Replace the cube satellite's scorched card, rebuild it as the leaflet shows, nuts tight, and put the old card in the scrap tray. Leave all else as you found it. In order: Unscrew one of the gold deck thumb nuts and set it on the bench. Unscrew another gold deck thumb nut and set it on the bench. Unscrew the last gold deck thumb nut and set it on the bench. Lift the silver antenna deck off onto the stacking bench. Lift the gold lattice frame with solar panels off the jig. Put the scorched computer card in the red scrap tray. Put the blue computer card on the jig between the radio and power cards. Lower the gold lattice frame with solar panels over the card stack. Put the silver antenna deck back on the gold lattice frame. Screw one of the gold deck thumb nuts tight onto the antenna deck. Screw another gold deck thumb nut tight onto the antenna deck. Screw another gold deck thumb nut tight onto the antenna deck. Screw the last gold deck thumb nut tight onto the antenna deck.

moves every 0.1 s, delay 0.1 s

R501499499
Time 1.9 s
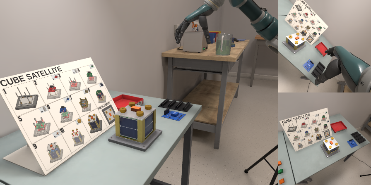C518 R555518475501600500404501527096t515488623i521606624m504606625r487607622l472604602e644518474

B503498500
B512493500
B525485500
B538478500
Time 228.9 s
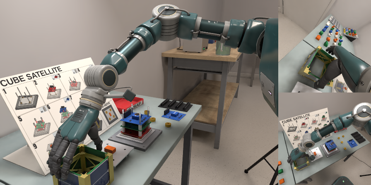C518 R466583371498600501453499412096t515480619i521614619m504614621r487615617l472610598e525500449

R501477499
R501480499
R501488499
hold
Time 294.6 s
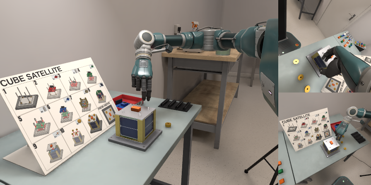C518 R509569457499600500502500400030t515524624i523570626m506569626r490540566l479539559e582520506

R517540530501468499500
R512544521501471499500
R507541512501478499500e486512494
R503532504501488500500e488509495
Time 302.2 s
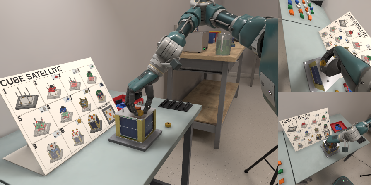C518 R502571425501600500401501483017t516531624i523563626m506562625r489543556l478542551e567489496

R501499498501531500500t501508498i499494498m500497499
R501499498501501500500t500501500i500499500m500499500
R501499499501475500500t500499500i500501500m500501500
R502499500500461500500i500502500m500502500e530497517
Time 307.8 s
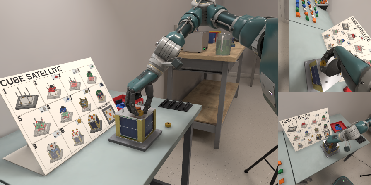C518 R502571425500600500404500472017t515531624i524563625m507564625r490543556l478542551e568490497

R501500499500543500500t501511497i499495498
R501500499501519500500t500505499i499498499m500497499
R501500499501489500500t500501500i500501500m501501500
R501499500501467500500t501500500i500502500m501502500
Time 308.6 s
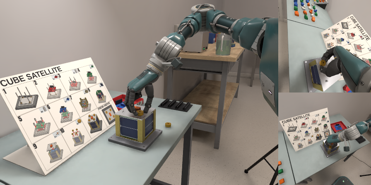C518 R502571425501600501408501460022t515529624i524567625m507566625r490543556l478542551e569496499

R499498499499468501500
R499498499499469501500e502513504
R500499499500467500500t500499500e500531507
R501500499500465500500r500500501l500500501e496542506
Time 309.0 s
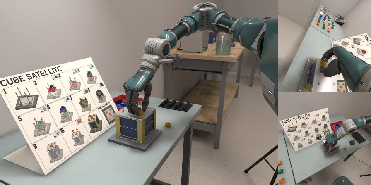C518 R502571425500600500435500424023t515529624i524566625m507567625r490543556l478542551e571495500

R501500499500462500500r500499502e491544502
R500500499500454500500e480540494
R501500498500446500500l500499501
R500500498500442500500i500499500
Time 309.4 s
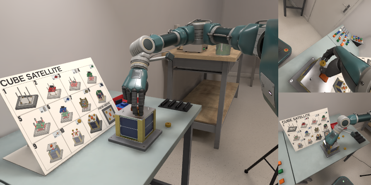C518 R502571425501600500488500401023t515528624i524566625m506567625r490542558l478542552e567511500

R500500498500442501500r500500501e457508471
R500500498501442501500t500499500r500500502l501500502
R501499498501441501500e459496465
R501499498502441500500i500501500r500498503l500500502e462493463
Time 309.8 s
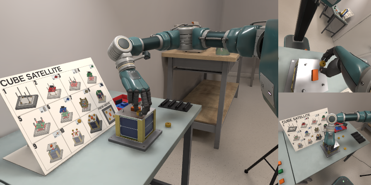C518 R502571425500600499563499423023t515528624i524566625m506567625r490542559l478541554e551516490

R500499499502442500500r500498503e466490463
R500500499502442501500r500499503l500500502e471479464
R500500499502443501500e477468466
R500500500502450501500r500500502l500500502e484463470
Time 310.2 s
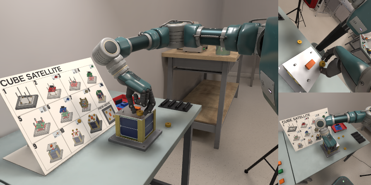C518 R502571425500600499600500493024t515527624i524566625m506567625r490540563l478541556e538512476

R501501500502460500500t500503500i500498500m500496500r500500503l501498504
R501501500501473500500t500504500i500496500m500495500l501498503
R501502500501485500500t500504500m500495500
R500501500500494501500t500499500i500496500
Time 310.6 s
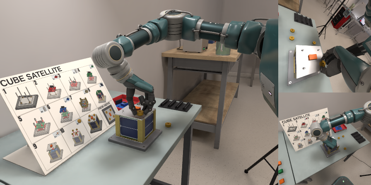C518 R502571425501600500591499542019t515529624i524564625m506563626r490540566l479539559e533502468

R500501499t500504499i500499500m500498499e499497498
Rt501510497i499498499m500496498r500501498l500501498
R500500499501500500500t501515496i499496498m500494497r500500497l501500497
R500500499i499495498l501500497
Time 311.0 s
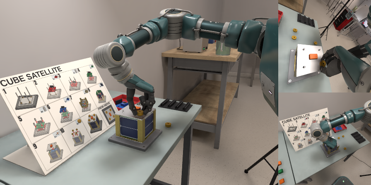C518 R502571425500600500590500544017t515530624i524563625m506562625r490541565l479539558e533501467

Rm499493497r500500497l501500497
R501500499500508500500i499495499r500500497
R501500500500522500500r500500497l500500498
R501500500500538500500t501508498i499496499m500495499r499500497l500500498e507506513
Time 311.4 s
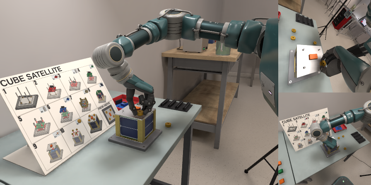C518 R502571425500600500593500538016t515531624i524563625m506562625r491540561l479539555e533502467

R501500500500550500500t501509498l500500498
R501500499500557500500t502511497m500494498r500501497l500501498e518506527
R501500500499560500500t502512496i499495498m500493497
R501500500499561501500t502513496i499494498l500501499e530501536
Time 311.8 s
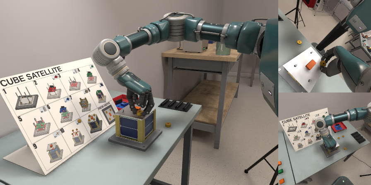C518 R502571425500600501595500470016t514531624i524563625m506562625r490540558l479540552e537504475

R501500500500561500500r499501499l500501499
R501500500500560500500e538495535
R501500500499560500500r500502499l500501499
R501500500499560501500e542489529
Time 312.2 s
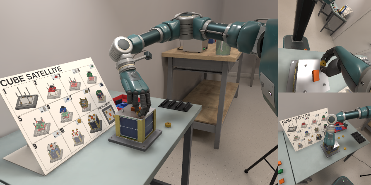C518 R502571425501600501542501409016t514532624i524563625m506562625r490542556l478541551e551504489

R501500500499559501500
R501500500499553501500e531477513
R500500500499543501500
R500500499500536500500
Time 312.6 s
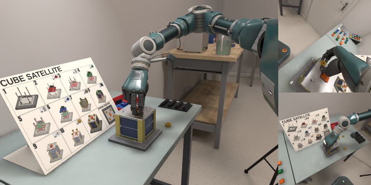C518 R502572425500600500467500406016t515532624i524564625m506562625r490543556l478542551e566497498

R500500499500532500500e504459487
R500500499500528501500
R501499499500524501500t500510497m500494498e496459477
R502500498500522500500t500511497i498493498e498479488
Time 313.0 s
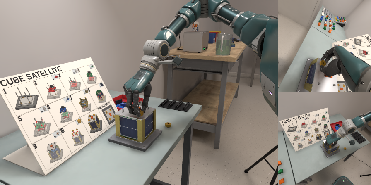C518 R502572425500600500431500428016t516532624i524564625m506561625r490543556l478542551e568481493

R502500498500521499500e501504503
R502500499500521499500t500508498i499495499m501495498e503522513
R501500499500524500500t501509498e502533517
R501501498501535500500t501508498e495545517
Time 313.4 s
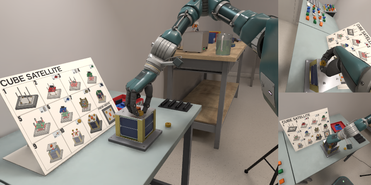C518 R502572425501600500413501452016t515531624i524564625m506562625r490543556l478542551e568480492

R501501498501546500500t501510497i498493498m500494497e483543507
R501500499500548500500t501512497m499493497
R501500498500540500500t501510497i499494498m499494498
R501500499500513500500t500504499i500498499m500498499
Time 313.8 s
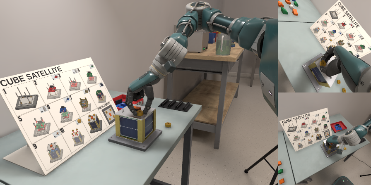C518 R502571425500600500400500509016t515531624i524563625m506562625r490543556l478542551e562494495

R501499499500483500500t500499500i500501500m501501500
R501499500500464500500i500502500m501502500e528500517
R501499499500457500500t500499500i500502500m501502500e527490513
R501498498500457500500t500498500i500502500m500502500
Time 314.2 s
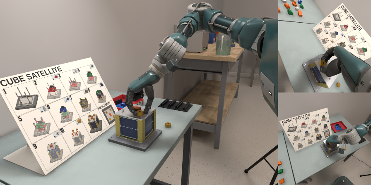C518 R502572425500600500401500486020t515529624i524566625m507564625r490543556l478542551e565495496

R501497498500463501500i500501500m500501500
R500498499500469501500t500499500
R500498500500471501500i500499500
R499499499500470500500e502516506
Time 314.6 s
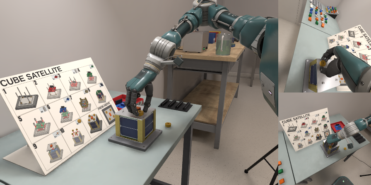C518 R502571425500600501420501440023t515528624i524567625m507565625r490543556l478542551e570490498

R499499499500468500500e500536510
R501501499500467500500m500501500r500499501l500499501e498546510
R501500499500465500500r500497503e492544504
R501500499500457500500t500499500i500501500r500498506l501498505
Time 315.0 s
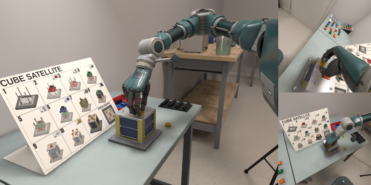C518 R502571425500600501454501411023t515528624i524566625m507566625r490542557l478541551e570500500

R501500498500448500500l500500504
R500500498500443500500l500500503
R500500498500441500500r500500502l500500502
R500499498500441501500r500500502e459506469
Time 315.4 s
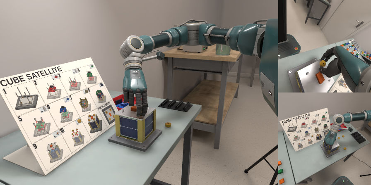C518 R502571425500600500523500403024t515528624i524567625m507567625r490540562l478540556e560512496

R500500498501441501500
R501499498501442500500r500500502l501499502e462493463
R501500498502442500500l501499502
R500499499502441501500r500500502e472487465
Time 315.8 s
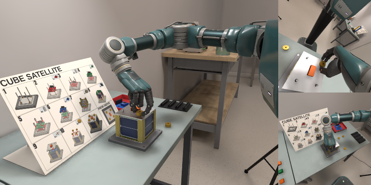C518 R502570425500600499587499450024t515527624i524567625m507567625r490540565l479539558e544513483

R500501499502442501500l500500501e476476465
R500500500502449501500e483470471
R500500500502457501500t500501500i500499500m500498500l500500501e489479479
R501502500501470500500t500504500i500496500m500495500
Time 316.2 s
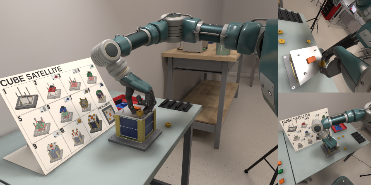C518 R502571424500600499597500523024t515527624i524567625m507567625r490540566l479539559e534505471

R500501500501483500500m500495500
R500501499501493500500t500501500i500496500m500496500
Rt500501500i499500500m500499499
Rt501507498i499498499m499496498r500500498l500500499
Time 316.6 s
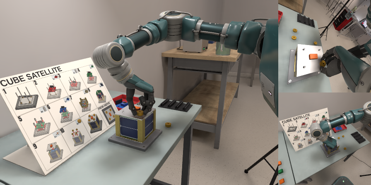C518 R502571425501600500590499544019t515529624i524564625m507563626r490540566l479539560e533503467

Rt501513496i499495498m499494497r500500497l501500497
Rt501513496i499494498m500493497
R501500499500506500500r500500497l501500497
R501500500500519500500r500500497e503500505
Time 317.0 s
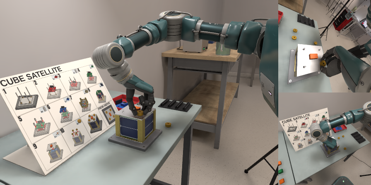C518 R502571425501600500590499544017t515531624i524563625m506562625r491540563l479539557e533503467

R501500500500534501500m499493498l500500498
R501500500500548501500t502512497r499500497l500500498
R501500500499556500500e517508527
R501500500499560500500r500501497l500501498e523502531
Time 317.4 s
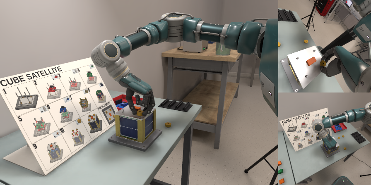C518 R502571425500600500600500494017t514531624i523563625m506562625r490540560l479539554e535505472

R501500500500560500500
R501500500500560500500e534502537
R501500500499560500500r499501499l500501499e537499536
R501500500499561501500
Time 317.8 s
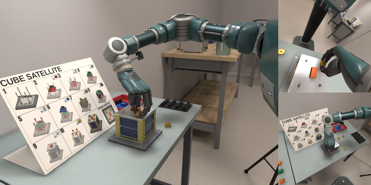C518 R502572425501600501563500422017t514531624i523563625m506562625r490541557l479540552e546505485

R501500500499560501500e542491530
R501500500500559501500i499494499r500501499l500501499
R501500500499554500500e534478516
R501500500499545501500
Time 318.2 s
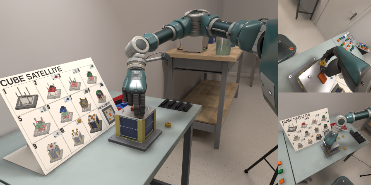C518 R502572425501600501486501401016t515531624i524564625m506562625r490542556l478542551e562501496

R501500499500537501500
R501500499500533501500
R501500499500530500500
R501500499500526500500t499506498i499495498m500495498r500501499e499467486
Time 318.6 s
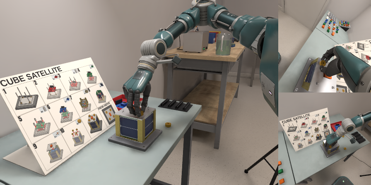C518 R502572425500600500438500421016t516532624i524564625m506562625r490542556l478542551e569490497

R502500498500524499500e499484493
R502500498500523499500t499507498e502507505
R502500499500524500500e502521510
R502501499500530500500t502510498e499533512
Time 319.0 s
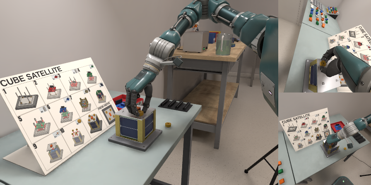C518 R502572425501600500416501446017t514531624i523563625m506562625r490543556l478542551e569483494

R501501499501541500500t502511497i499494499m500493497e490544510
R501500499500549500500t502511497e478538499
R500500499500547500500i499493498
R500500499501530500500t500506498i499496498m500496498
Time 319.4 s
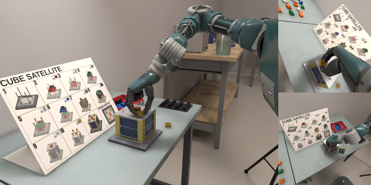C518 R502571425500600499400500500016t515531624i524564625m506562625r490543556l478542551e565497497

R501500499501500500500t500501500i500499500m500499500
R501499499500475500500t500501500i500502500m500502500
R502498500500461500500t500499500i500502500m500502500e529495515
R502498499500456500500i500502500m500503500
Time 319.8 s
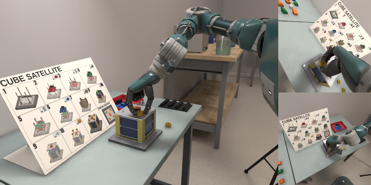C518 R502572425500600500400500495019t514530624i524565625m506563625r490543556l478542551e563499496

R501498498500459500500e519488507
R500498498499464500500
R500498499499467501500
R499498499500468501500i500499500e503506503
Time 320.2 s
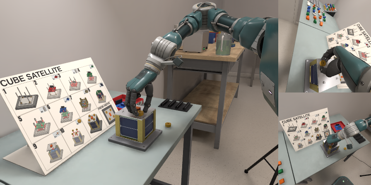C518 R502571425501600500418501443022t514529624i524567625m506566625r490543556l478542551e570494499

R499499500500468501500t500499500m500501500r500499502l500499501e501524506
R500500499500466500500e498537507
R501500499500464500500r500500503l500499501e494541504
R501500498500458500500r500500502l500500501e483543496
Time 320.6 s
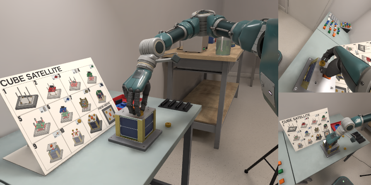C518 R502571425501600500451501413023t514528624i524567625m506566625r490542557l478541552e571501501

R501500498500449500500l501500501
R500500498500443500500r500499501l501500501
R500500498500441501500r500499503l500500502
R500500498501442501500r500500502e459505470
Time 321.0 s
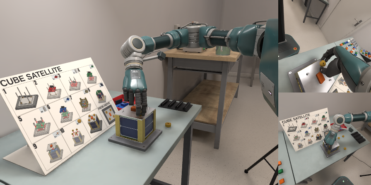C518 R502571425500600500520500402023t514528624i524566625m506567625r490542559l478541553e561515497

R501500498501442500500r500500502
R500499498501441500500t501499500r500500502l500500502e460492463
R500500498502441500500i500501500l501498504
R500499499502441501500r500500502e469481463
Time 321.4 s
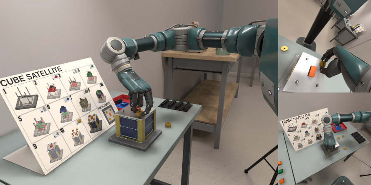C518 R502571425500600498585499447024t515528624i524566625m506567625r490541562l478541556e545516484

R501500499502442501500r500500502l501499503e475469465
R500499500502447501500e481462468
R500500500502455501500i500499500m500499500r500499502e487473475
R500501500501468500500t500503500i500495500m500495500
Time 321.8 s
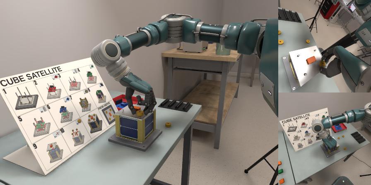C518 R502571425500600499598500521025t515527624i524567625m506567625r490541565l479539559e535505471

R501502500501481500500
R501501500501491500500t500503501i500495500m500495500
Rt500501500i500499500m500499500
R500500498t501507498i499498499m500498499r500500499l500500499
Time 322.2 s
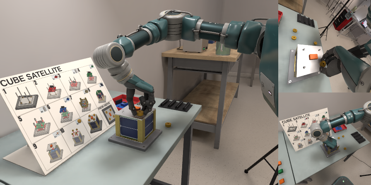C518 R502571425501600500590499544019t515528625i524562626m506562626r490540566l479539559e533503467

Rt501512496i499496498m500495497r500500497l500500497
Rt501513496i499494498m500494497l501500497
R501500499500504500500t500513496i499493498m500493497r500500497e501499501
R501500499500516500500r500500497l501501498e503498504
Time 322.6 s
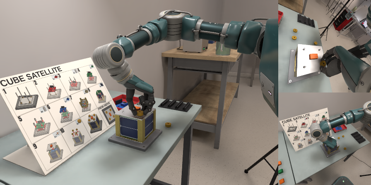C518 R502571425501600500590499544017t516530624i523562625m506563625r490540563l479539557e533503467

R501499499500531501500t500509498i499495499m500494498l500500498
R501499499500545501500t500508498i500496499m500495498r500500497l500500498
R501500499499555500500l500500498e515509525
R500500499499559500500r500501497l500501498
